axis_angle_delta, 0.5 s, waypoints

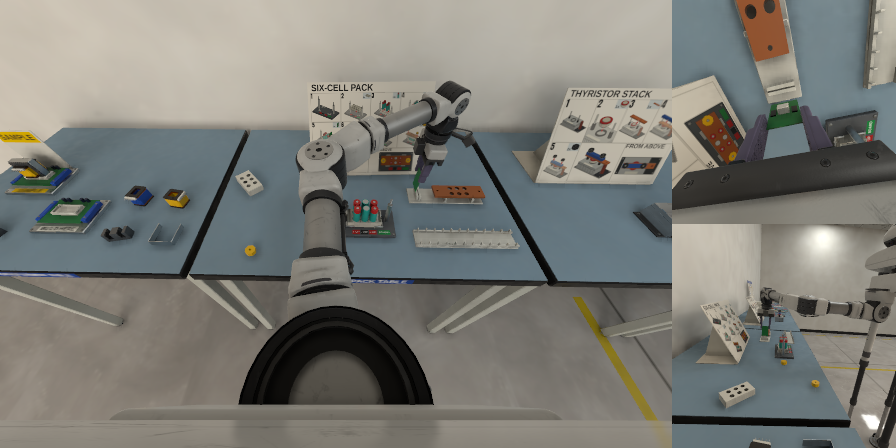R 806 -265 925, 1 3 -100, -100 3 -1, 43. Base. Head 0 53. Camera 244 0 1407, 60 0 -80, 0 -100 0

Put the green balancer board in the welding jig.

position: -2.4 10.4 5.0; rotation: 0.57 0.79 0.21 0.5; gripper: 3.3
base: 0.0 0.0 0.0
head: 0.0 -0.1
